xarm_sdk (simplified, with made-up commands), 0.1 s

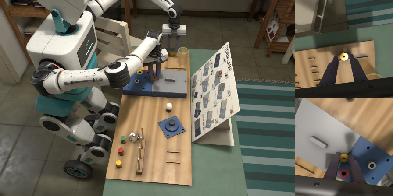R 443 74 73, 0 0 -100, -87 -49 0, 25. L 507 344 51, 0 0 -100, 100 9 0, 34. Base. Camera 604 -866 1049, -13 63 -77, 98 19 -2
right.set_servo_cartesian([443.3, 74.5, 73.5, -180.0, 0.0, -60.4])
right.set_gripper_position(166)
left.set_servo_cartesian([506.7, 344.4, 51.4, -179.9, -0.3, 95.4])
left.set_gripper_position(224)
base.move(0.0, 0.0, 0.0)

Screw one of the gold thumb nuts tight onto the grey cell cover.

right.set_servo_cartesian([444.4, 74.3, 73.6, -180.0, 0.0, -88.9])
right.set_gripper_position(113)
left.set_servo_cartesian([507.0, 344.4, 51.4, -179.9, -0.3, 95.5])
